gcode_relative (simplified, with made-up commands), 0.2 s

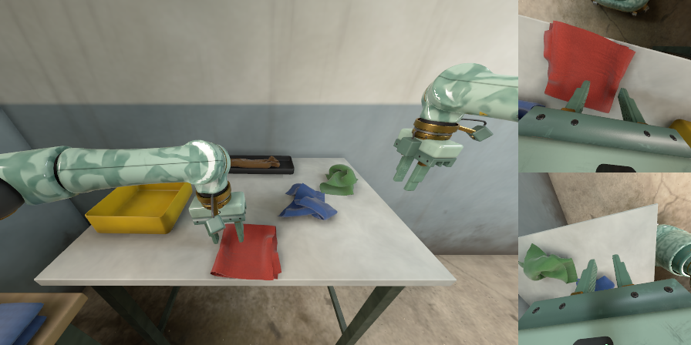R 589 -370 993, 0 0 -100, -100 -1 0, 30. L 506 76 883, -1 -11 -99, 0 99 -11, 52. Base. Head 0 32. Camera 226 0 1242, 85 0 -52, 0 -100 0

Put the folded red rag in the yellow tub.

T2 G91 G1 X0.7 Y-3.4 Z1.7 A0.6 B0.0 C0.0 S56.4
